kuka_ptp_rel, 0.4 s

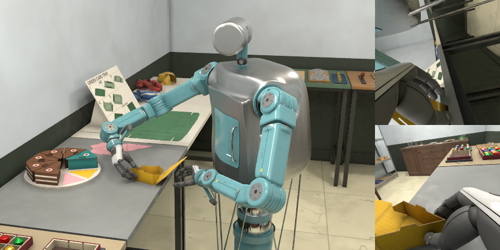R joints 53 44 -57 75 117 -70 -24, 451 -170 827, -59 44 -67, 63 77 -5, 20, tips 15 29 124, 21 65 126, 4 62 125. L joints 38 36 -88 116 -12 -6 -18, 305 -79 809, 64 -63 -44, 57 78 -26, 34, tips 15 -22 125, 21 -71 126, 4 -71 125. Torso joints 271. Base. Camera 924 1500 1598, -37 -88 -31, -92 39 0

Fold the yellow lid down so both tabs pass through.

R: GRIP(4.9)
L: PTP_REL {A1 -2.41, A2 0.05, A3 4.86, A4 1.20, A5 10.18, A6 0.21, A7 10.39}
L: GRIP(34.0)
